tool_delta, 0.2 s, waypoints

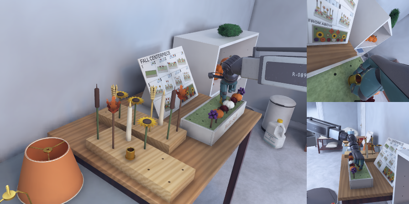R 384 482 1128, 11 99 -1, 20 -1 98, 22, tips 16 27 122, 24 64 123, 6 65 122, -8 29 66, -17 30 59. Base. Camera 579, 4 42 90, 100 -9 0

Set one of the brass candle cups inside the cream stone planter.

R501500506500500500485t501509498i499494499m500499500r499500498l501500501 B500500500
